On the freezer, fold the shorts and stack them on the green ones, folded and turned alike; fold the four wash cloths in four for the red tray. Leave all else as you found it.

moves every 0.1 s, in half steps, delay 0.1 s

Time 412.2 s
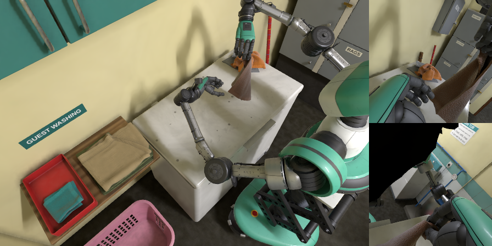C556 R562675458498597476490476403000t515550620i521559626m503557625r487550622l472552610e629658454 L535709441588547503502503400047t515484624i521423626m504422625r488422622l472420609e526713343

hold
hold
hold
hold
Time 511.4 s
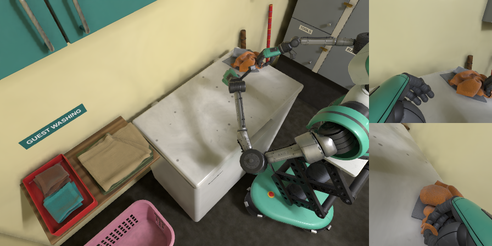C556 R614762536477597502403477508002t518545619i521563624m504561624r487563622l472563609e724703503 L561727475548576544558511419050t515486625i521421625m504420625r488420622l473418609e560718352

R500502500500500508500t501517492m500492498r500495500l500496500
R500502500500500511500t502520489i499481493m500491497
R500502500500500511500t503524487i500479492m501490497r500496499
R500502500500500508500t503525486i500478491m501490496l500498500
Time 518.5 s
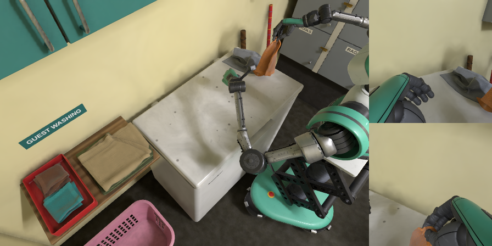C556 R612694509456588483430478567000t515547621i522559627m503558626r487550622l473552609e732683503 L561727475548576544558511419050t515486625i521421625m504420625r488420622l473418609e560718352

hold
hold
hold
hold
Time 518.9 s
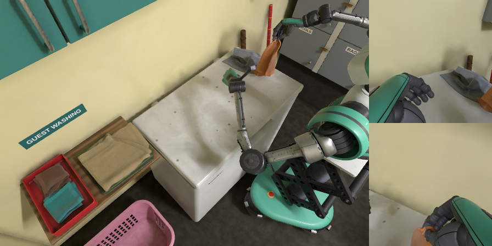C556 R612694509456588483430478567000t515547621i522559627m503558626r487550622l473552609e732683503 L561727475548576544558511419050t515486625i521421625m504420625r488420622l473418609e560718352

hold
hold
hold
hold
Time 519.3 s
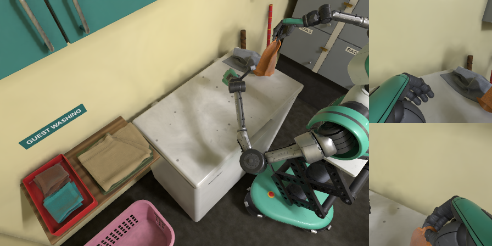C556 R612694509456588483430478567000t515547621i522559627m503558626r487550622l473552609e732683503 L561727475548576544558511419050t515486625i521421625m504420625r488420622l473418609e560718352

hold
hold
hold
hold
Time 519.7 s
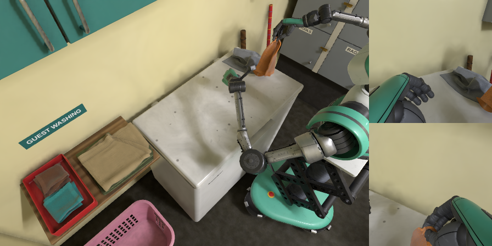C556 R612694509456588483430478567000t514547621i522559627m503558626r487550622l473552609e732683503 L561727475548576544558511419050t515486625i521421625m504420625r488420622l473418609e560718352

hold
hold
hold
hold
hold
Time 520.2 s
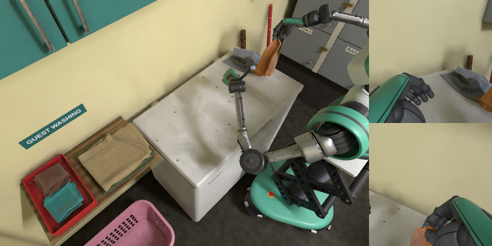C556 R612694509456588483429478567000t514547621i522559627m503558626r487550622l473552609e732683503 L561727475548576544558511419050t515486625i521421625m504420625r488420622l473418609e560718352

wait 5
R497484497500492500500 L500500497504502493500
R493470493501482499500 L501500496508502486500r500501500
R491464492503478497500 L500500494508502483500
R491466492503478497500 L500498494508502483500
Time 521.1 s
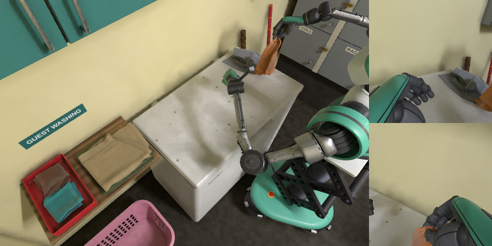C556 R611690508458588480424478561000t515547621i522559627m503558626r487550622l473552609e729682504 L562727474553571546558510419050t515486625i521421625m504420625r488420622l473418609e561720351

R490470493501478499500 L501500496508502483500
R491472495503478500500e479488505 L501500496506502484500t500499500
R490474493503478500500 L503500497508502486500i500501500m500501500e504504493
R490476493501480499500 L501496496508502486500
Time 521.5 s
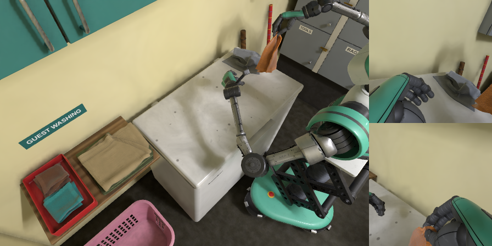C556 R609684507463589475415478547000t515547621i522559627m503558626r487550622l473552609e725680505 L562726473562561549557507418050t515486625i521421625m504420625r488420622l473418609e562721349

R490482493501480499500 L501496496507502487500
R490488493501478501500 L501500499505502488500t500499500r500501500l500501500
R488490495501478501500 L503498500505502488500
R488492495501480499500 L503498500505502488500
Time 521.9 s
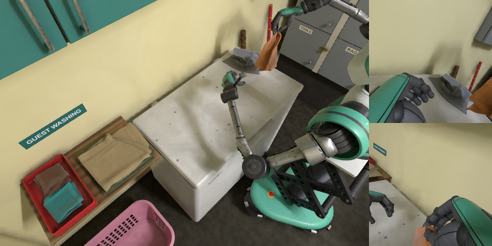C556 R607680505467590471408477533000t515547621i522559627m503557626r487550622l473552609e720680506 L563726473568553550556506418049t515485625i521421625m504421625r488421622l473419609e563723348

R488494495501480499500 L506496500505502488500
R487494493501478499500 L507496501504502490500
R487494493500478500500 L509496502504502490500
R488496495501478501500 L509496502505502491500t500499500
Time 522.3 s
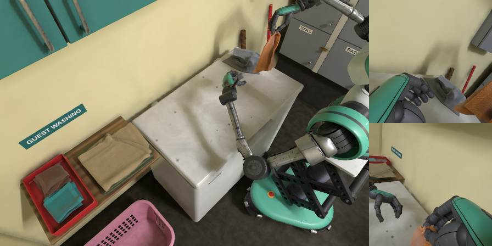C556 R604679504473590467404478518000t515547621i522559627m503557626r487550622l473552609e714680507 L564725473573545551555504417048t515485625i521421625m504421625r488421622l472419609e565725349

R488496495501478501500 L511494502505502491500i500501500m500501500
R487496493500478500500 L513494504505502491500
R486496495501478499500 L514494505504502490500
R486496495503478500500 L513494507502502491500
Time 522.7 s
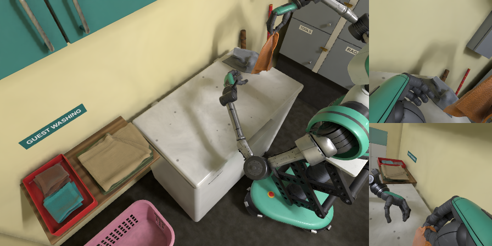C556 R602678503479591464403478502000t515548621i522559627m503557626r487550622l473552609e706681507 L567723474577538551554503416047t515484625i521422625m504422625r488421622l472419609e566727350

R487496493501478501500 L513492507504502493500
R487498493500478500500 L516492506504502493500r500501500l500501500
R487498493500478500500 L519492506503502494500
R487498493501478501500 L517492508501502496500
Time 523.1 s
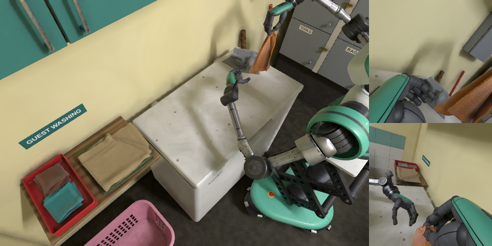C556 R599678502484591462403478487000t515548621i522559627m503557626r487550622l473552609e700681507 L569722475579533551553502416047t515484625i521422625m504422625r488421622l472419609e567728351

R491500495501486501500
L504498501501500499500
R500498500
hold
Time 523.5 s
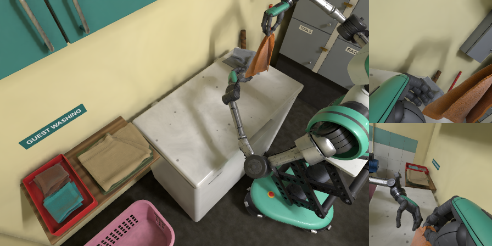C556 R597678501487591461405477477000t515548621i522559627m503557626r487550622l473552609e695680506 L572721476580531551553502415047t515484625i521422625m504422625r488422622l472420609e567729352

hold
hold
hold
hold
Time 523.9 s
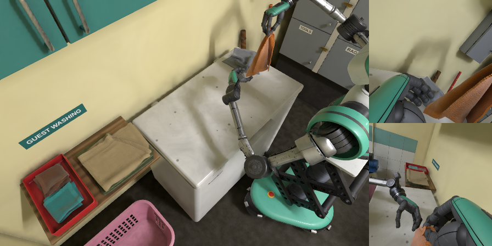C556 R597678501487591461405477477000t515548621i522559627m503557626r487550622l473552609e695680506 L572721476580531551553502415047t515484625i521422625m504422625r488422622l472420609e567729352

hold
hold
hold
hold
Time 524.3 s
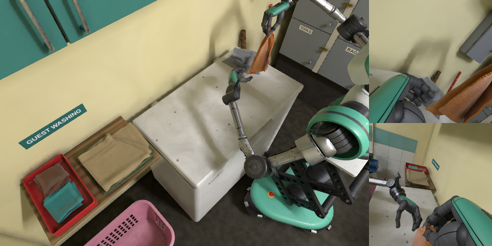C556 R597678501487591461405477478000t515548621i522559627m503557626r487550622l473552609e695680506 L572721476580531551553502415047t515484625i521422625m504422625r488422622l472420609e567729352

hold
hold
hold
hold
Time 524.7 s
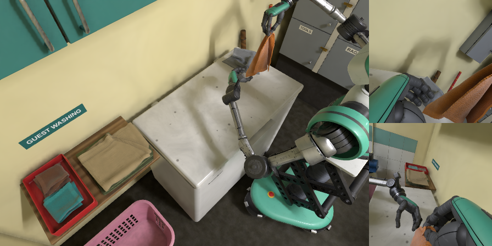C556 R597678501487591461405477478000t515548621i522559627m503557626r487550622l473552609e695680506 L572721476580531551553502415047t515484625i521422625m504422625r488422622l472420609e567729352

hold
hold
hold
hold
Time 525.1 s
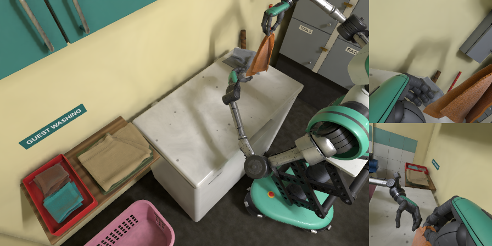C556 R597678501487591461405477478000t515548621i522559627m503557626r487550622l473552609e695680506 L572721476580531551553502415047t515484625i521422625m504422625r488422622l472420609e567729352

hold
hold
hold
hold
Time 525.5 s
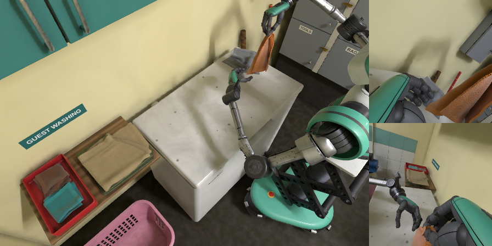C556 R597678501487591461405477478000t515548621i522559627m503557626r487550622l473552609e695680506 L572721476580531551553502415047t515484625i521422625m504422625r488422622l472420609e567729352

hold
hold
hold
hold
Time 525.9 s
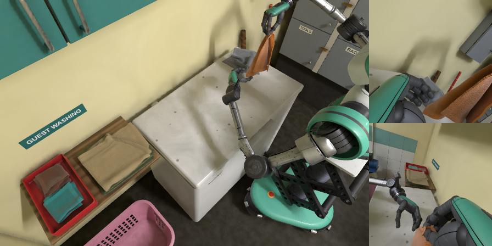C556 R597678501487591461405477478000t515548621i522559627m503557626r487550622l473552609e695680506 L572721476580531551553502415047t515484625i521422625m504422625r488422622l472420609e567729352

hold
hold
hold
hold
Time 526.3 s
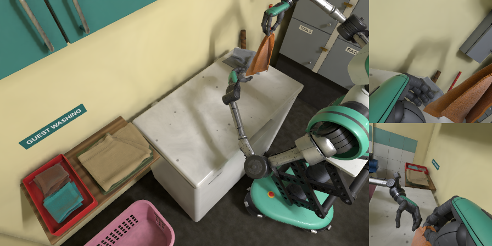C556 R597678501487591461405477478000t515548621i522559627m503557626r487550622l473552609e695680506 L572721476580531551553502415047t515484625i521422625m504422625r488422622l472420609e567729352

hold
hold
hold
hold
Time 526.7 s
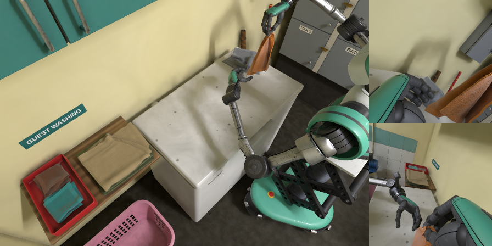C556 R597678501487591461405477478000t515548621i522559627m503557626r487550622l473552609e695680506 L572721476580531551553502415047t515484625i521422625m504422625r488422622l472420609e567729352

hold
hold
hold
hold
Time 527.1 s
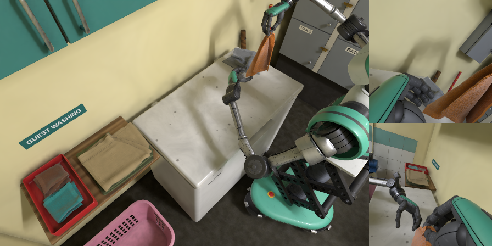C556 R597678501487591461405477478000t515548621i522559627m503557626r487550622l473552609e695680506 L572721476580531551553502415047t515484625i521422625m504422625r488422622l472420609e567729352

hold
hold
hold
hold
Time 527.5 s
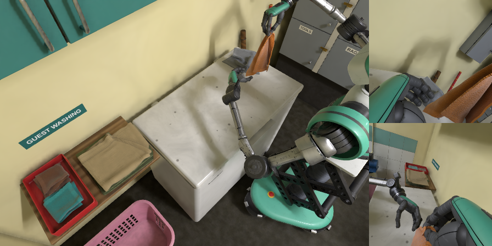C556 R597678501487591461405477478000t515548621i522559627m503557626r487550622l473552609e695680506 L572721476580531551553502415047t515484625i521422625m504422625r488422622l472420609e567729352

hold
hold
hold
L502506521500510500500l500501500
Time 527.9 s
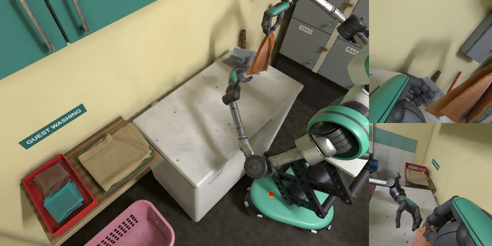C556 R597678501487591461405477478000t515548621i522559627m503557626r487550622l473552609e695680506 L572721476580531551553502415047t515484625i521422625m504422625r488422622l472420609e567729352

L506512544500520500500t500499500i500502500m500502500r500501500
L513514550500524500500t500494499i500503500l500501500
L517512543499522501500t500498500i500502500r500502500l500501500
L525510534499518501500t500493499i500504500m500502500l500501500
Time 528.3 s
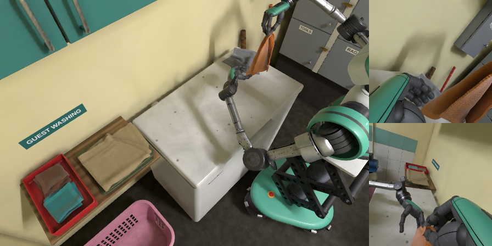C556 R597678501487591461405477478000t515548621i522559627m503557626r487550622l473552609e695680506 L574723484587530539540502409042t515481624i521424625m504424625r488423622l472421609e568730367

L529508527500514500500t499500500i500502500m500502500r500503500l500503500
L533510523500510500500t500495500i500503500
L536510520500508500500t500501500i500501500m500502500r500503500
L542510514500508500500t500496500i500503500l500502500
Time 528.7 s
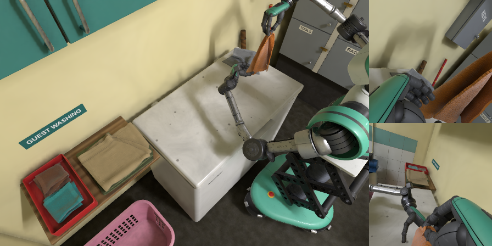C556 R597678501487591461405477478000t515548621i522559627m503557626r487550622l473552609e695680506 L580726490590531530531502405036t515477624i521427625m504426625r488426622l472424609e570731374

L543508510t500502500i501500500
L528504505i500499500
L510500501t500502500i500499500
L500498500500500500500
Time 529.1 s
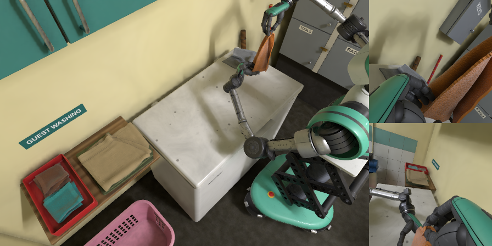C556 R597678501487591461405477478000t515548621i522559627m503557626r487550622l473552609e695680506 L587727492591531527528502404036t515478624i521428625m504427625r488427622l472425609e571732375

hold
hold
hold
hold
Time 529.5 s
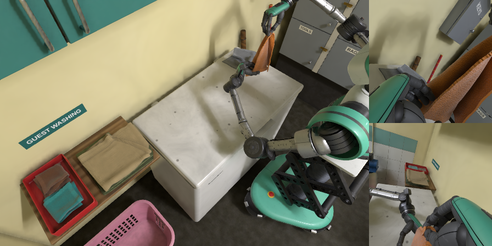C556 R597678501487591461405477478000t515548621i522559627m503557626r487550622l473552609e695680506 L587727492591531527528502404036t515478624i521428625m504427625r488427622l472425609e571732375

hold
hold
hold
hold
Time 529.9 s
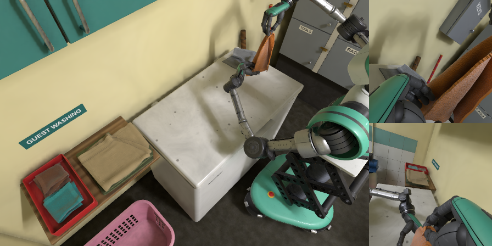C556 R597678501487591461405477478000t515548621i522559627m503557626r487550622l473552609e695680506 L587727492591531527528502404036t515478624i521428625m504427625r488427622l472425609e571732375

hold
hold
hold
hold
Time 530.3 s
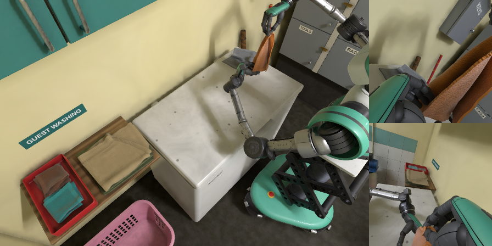C556 R597678501487591461405477478000t515548621i522559627m503557626r487550622l473552609e695680506 L587727492591531527528502404036t515478624i521428625m504427625r488427622l472425609e571732375

hold
hold
hold
hold
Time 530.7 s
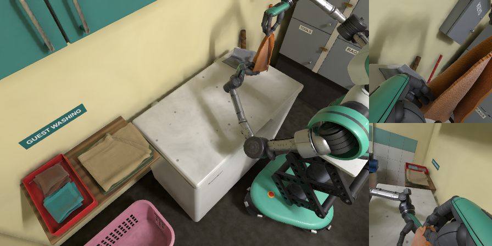C556 R597678501487591461405477478000t515548621i522559627m503557626r487550622l473552609e695680506 L587727492591531527528502404036t515478624i521428625m504427625r488427622l472425609e571732375

hold
hold
hold
hold
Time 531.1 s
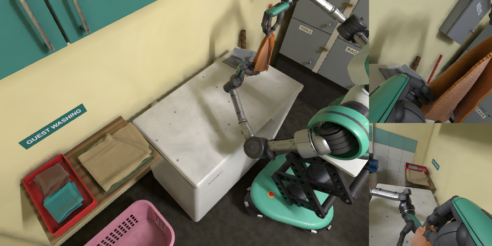C556 R597678501487591461405477478000t515548621i522559627m503557626r487550622l473552609e695680506 L587727492591531527528502404036t515478624i521428625m504427625r488427622l472425609e571732375

hold
hold
hold
hold
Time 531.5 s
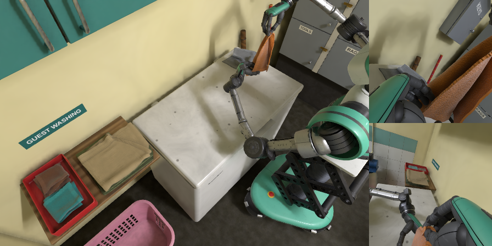C556 R597678501487591461405477478000t515548621i522559627m503557626r487550622l473552609e695680506 L587727492591531527528502404036t515478624i521428625m504427625r488427622l472425609e571732375

hold
hold
hold
Lr500503500l500503500
Lt501490498i500505499m500502499
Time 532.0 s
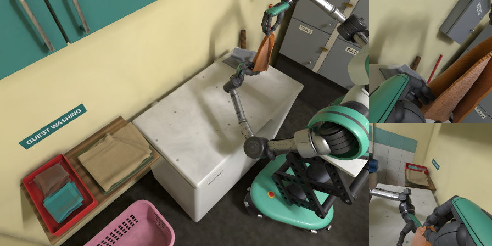C556 R597678501487591461405477478000t515548621i522559627m503557626r487550622l473552609e695680506 L587727492591531527528502404036t515478624i521428625m504427625r488427622l472425609e571732375

Lt500499500i500502500m500501500r500502500l500502500
L500500500t500493499i500504500m500502500
Lt501481495i500511498m500506499
Lt500502501i499500500m500499500
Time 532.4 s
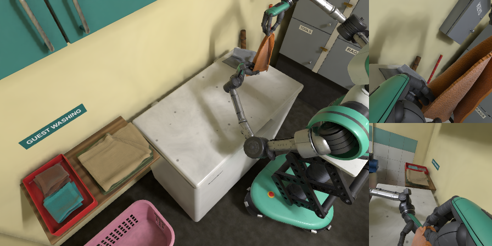C556 R597678501487591461405477478000t515548621i522559627m503557626r487550622l473552609e695680506 L587727492591531527528502404027t515472623i521432625m504429625r488430622l472428609e571732375

Lt499506502i500499501m500501501r500502500l500502500
Lt499510503i500496501m500501501
Lt500501500i500501500m500501500r500502500l500502500
L500500500500502500500t501500500i500501500m500502500r500504500l501504500
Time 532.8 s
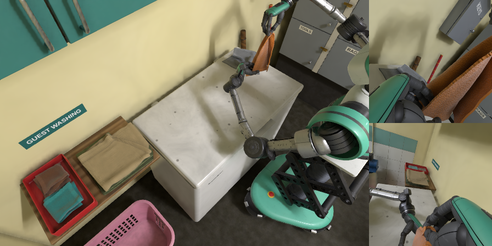C556 R597678501487591461405477478000t515548621i522559627m503557626r487550622l473552609e695680506 L587727492591531527528502404026t515473624i521433625m504431625r488432622l472430609e571732375

Lt501491498i500505499m500502499
Lt500500501i500501500m500501500r500502500l500502500
Lt500496499i500502499m500501499
Lt501484495i500509498m500505499r499504500l500504500
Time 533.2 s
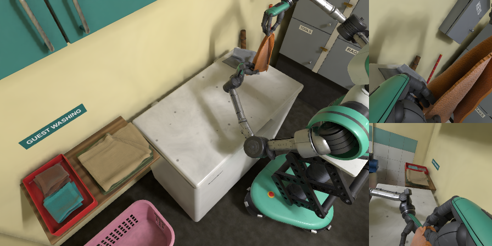C556 R597678501487591461405477478000t515548621i522559627m503557626r487550622l473552609e695680506 L587727492591531526527502404020t516469624i521436625m504433625r488435622l472433609e571732376

Lt499499500i500502500m500503500r499502500l500502500
Li500500501m500503501r500502500l500502500
Lt500502501i500499500m500500501r500503500l500503500
Lt502485495i500508498m500503499r500504500l500504500
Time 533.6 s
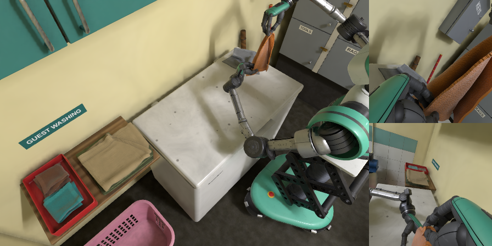C556 R597678501487591461405477478000t515548621i522559627m503557626r487550622l473552609e695680506 L587727492591531526527502404014t515466624i521439625m504436625r487437622l472435609e571732376

Lt500500501i500501501m500504500r500502500l500502500
Lt500499500i500500501m500502499r500502500l500502500
Lt501485494i499508497m500506498r500503500l500503500
Lt504470484i499517492m500509496r500504500l500504500
